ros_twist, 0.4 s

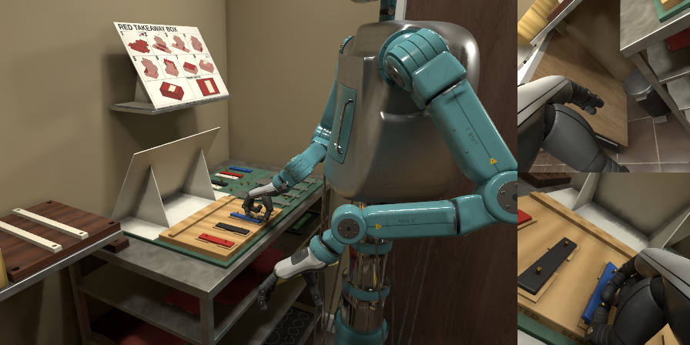R 348 -80 899, 18 13 -98, 83 -56 8, 4, tips 17 32 106, 18 60 108, 6 43 74. L 269 330 904, 0 0 -100, -100 0 0, 96, tips 15 12 123, 21 -106 124, 4 -106 125. Base. Camera 347 1008 1432, -1 -95 -32, -100 1 0

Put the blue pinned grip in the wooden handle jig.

right_twist: {linear: {x: -0.002, y: -0.001, z: 0.002}, angular: {x: 0.01, y: 0.00, z: 0.00}}
right_gripper: {position: 0.000}
right_thumb: {thumb_x: -0.001, thumb_y: 0.004, thumb_z: -0.002}
right_index: {index_x: -0.001, index_y: -0.016, index_z: 0.001}
right_middle: {middle_x: 0.000, middle_y: 0.000, middle_z: 0.000}
left_twist: {linear: {x: 0.000, y: 0.000, z: 0.000}, angular: {x: 0.00, y: 0.00, z: 0.00}}
left_gripper: {position: 0.096}
left_thumb: {thumb_x: 0.000, thumb_y: 0.000, thumb_z: 0.000}
left_index: {index_x: 0.000, index_y: 0.000, index_z: 0.000}
left_middle: {middle_x: 0.000, middle_y: 0.000, middle_z: 0.000}
cmd_vel: {linear: {x: 0.000, y: 0.000}, angular: {z: 0.000}}
